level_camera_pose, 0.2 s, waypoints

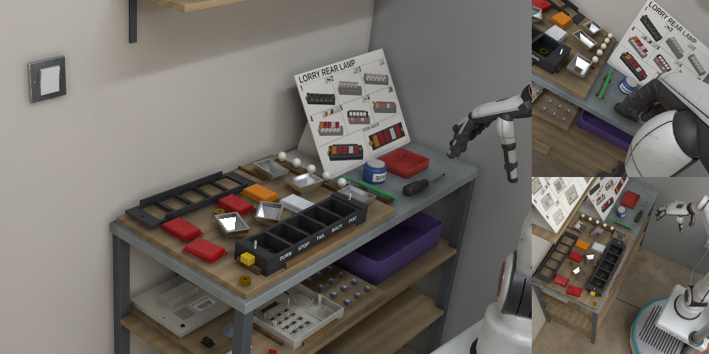R 575 774 1706, 0 100 0, -68 0 73, 136, tips 21 -15 175, 30 148 177, 6 149 178, -18 150 173, -40 147 146. Camera 969, 3 45 89, 100 -7 0
R644693677500600500432500573136t500500500i500500500m500500500r500500500l500500500

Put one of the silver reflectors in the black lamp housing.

R644701676500600500432500573136
